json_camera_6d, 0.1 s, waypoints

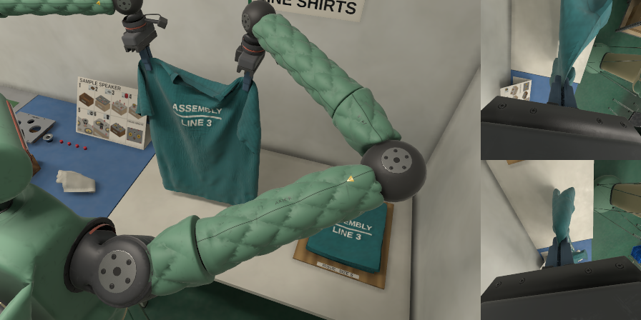R 20 -221 1051, -13 66 74, -34 68 -65, 3. L -289 -301 1130, 13 73 67, -34 67 -66, 3. Base. Camera 2059, 0 -70 -72
{"right": {"position": [0.020, -0.221, 1.051], "rotation": [0.931, 0.339, -0.134, -0.340, 0.675, -0.655], "gripper": 0.003}, "left": {"position": [-0.289, -0.301, 1.130], "rotation": [0.932, 0.139, -0.336, -0.338, 0.672, -0.659], "gripper": 0.003}, "base": [0.000, 0.000, 0.000]}

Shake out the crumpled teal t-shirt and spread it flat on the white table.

{"right": {"position": [0.021, -0.221, 1.051], "rotation": [0.935, 0.329, -0.134, -0.332, 0.675, -0.659], "gripper": 0.000}, "left": {"position": [-0.289, -0.301, 1.130], "rotation": [0.930, 0.132, -0.343, -0.338, 0.672, -0.659], "gripper": 0.000}, "base": [0.000, 0.000, 0.000]}
